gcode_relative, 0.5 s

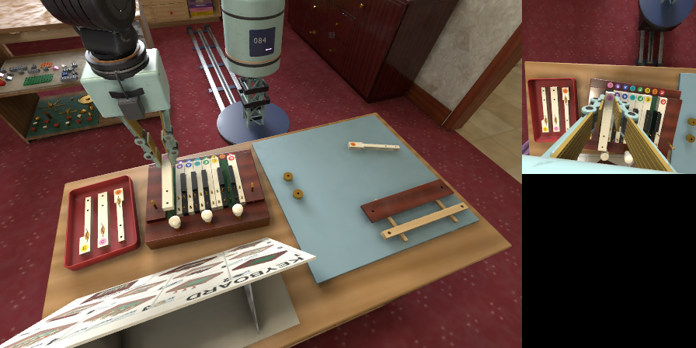R 784 -491 884, -5 2 -100, 10 99 1, 21. Camera 1247 -414 1332, -58 23 -78, 33 94 2

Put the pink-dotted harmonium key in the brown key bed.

G91 G1 X0.0 Y-0.7 Z-4.7 A-0.2 B0.0 C-0.7 S11.6
